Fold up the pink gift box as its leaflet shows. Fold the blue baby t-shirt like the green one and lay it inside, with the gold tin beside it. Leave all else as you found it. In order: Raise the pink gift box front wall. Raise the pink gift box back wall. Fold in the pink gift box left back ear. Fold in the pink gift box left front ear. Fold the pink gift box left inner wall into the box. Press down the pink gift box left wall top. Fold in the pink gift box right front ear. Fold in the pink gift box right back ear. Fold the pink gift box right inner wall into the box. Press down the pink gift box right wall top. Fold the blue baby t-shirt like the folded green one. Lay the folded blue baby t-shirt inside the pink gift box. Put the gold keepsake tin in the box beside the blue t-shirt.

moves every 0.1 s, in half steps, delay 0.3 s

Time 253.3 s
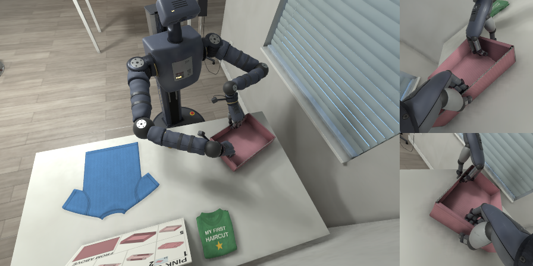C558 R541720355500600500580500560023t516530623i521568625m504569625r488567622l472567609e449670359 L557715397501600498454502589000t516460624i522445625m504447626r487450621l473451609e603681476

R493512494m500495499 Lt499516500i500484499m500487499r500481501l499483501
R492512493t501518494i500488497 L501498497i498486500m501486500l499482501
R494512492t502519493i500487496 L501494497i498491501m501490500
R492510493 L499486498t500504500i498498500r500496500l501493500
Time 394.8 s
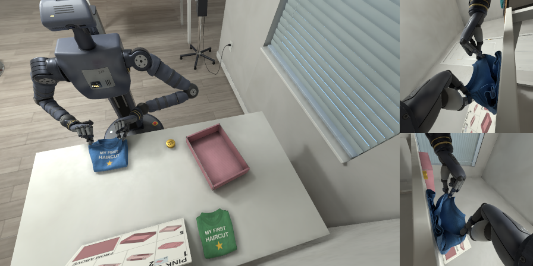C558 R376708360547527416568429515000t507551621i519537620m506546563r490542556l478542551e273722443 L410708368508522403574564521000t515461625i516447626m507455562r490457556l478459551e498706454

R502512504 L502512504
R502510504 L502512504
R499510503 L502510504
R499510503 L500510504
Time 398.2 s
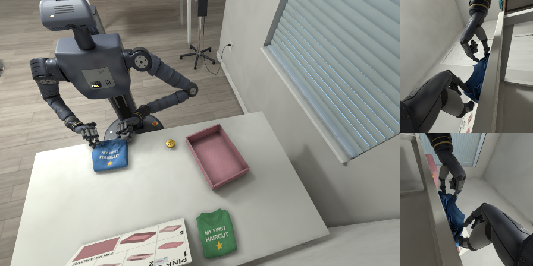C558 R376715363547527416568429515037t523510625i513581627m506543574r490540566l479539559e278723452 L411715371508522403574564521013t515473624i515434625m507456574r490460566l478461560e497706458

R497498504t495526495i504470492m500500497r500500497l501501497 L500496504
R497496508m500500497r500500497l501501497 L498496510
R495496513t497494502i497516504m500500503r500500503l500500503 L499496516
R489496514t498494502i498509504m500500503r500500503 L500496520
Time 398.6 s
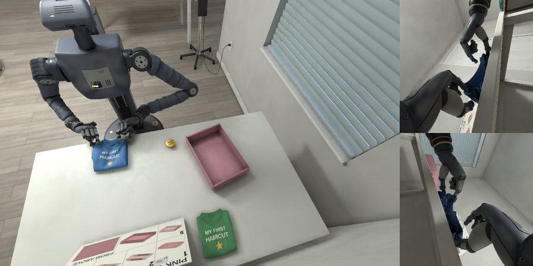C558 R376715363547527416568428515014t519522624i516560624m507543573r490540564l479539558e278723452 L411715371508522403574564521013t515472624i515434625m507456574r490460566l478461560e497706458

R481494511t499500500i500501501m500501500r500501501l500500501 L507496519
R475494507t499499501i499506501m500501501r500500501l500500501 L515494517
R469494499i499508501 L522494514
R464494490 L527494511
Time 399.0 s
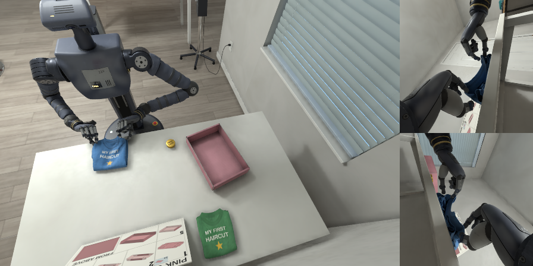C558 R375714365548527416568428515004t516530623i516556623m507543573r490540564l479539557e277722455 L411714373508522403574564521013t515472624i515434625m507456574r490460566l478461560e498706459

R466492483 L531492505
R472492482 L529492502
hold
R496500497
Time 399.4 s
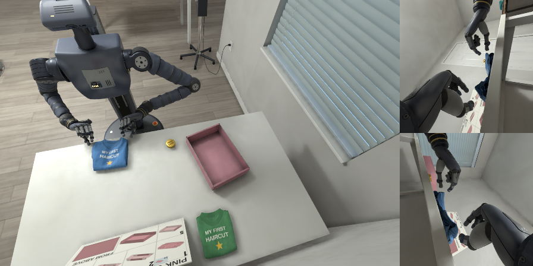C558 R369713366548527416568428515011t515528624i515564625m507544574r490540566l479539559e274718458 L415713376508522403574564521013t515472624i515434625m507456574r490460566l478461560e501701463

L500500500
hold
hold
R495492485 L514490491
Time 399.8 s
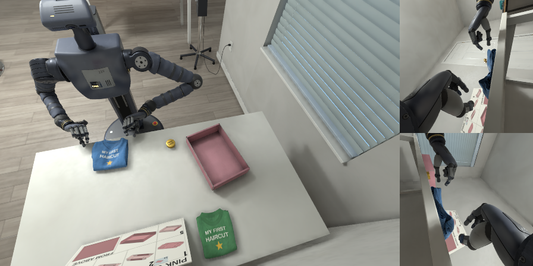C558 R365712363548527416568428515013t515527625i515566625m507544574r490540566l479539559e272716457 L419712377508522403574564521013t515472624i515434625m507456574r490460566l478461560e504697465

R490482469503500501500 L525482482501500502500
R489478461 L528478474503500501500
R490478459503500501500 L524478471504500500500
R495476456507500501500 L521474468507500501500
R499476454512500503500 L519474465511500504500e514474482
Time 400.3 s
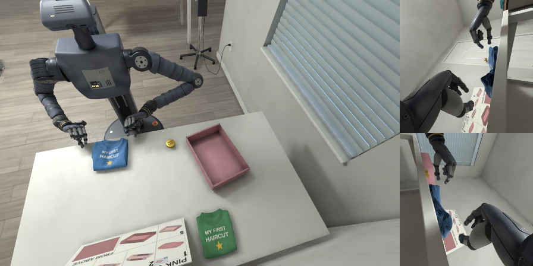C558 R364711361547527416568428515013t515527625i515566625m507544574r490540566l479539559e270716453 L421710376508522403574564521013t515472624i515434625m507456574r490460566l478461560e505694465

R501476451512500503500 L518474458512500503500
R502474448512500503500 L517474457514500502500
R503476450514500502500 L516476459515500504500
R503478454514500502500 L514478463513500505500
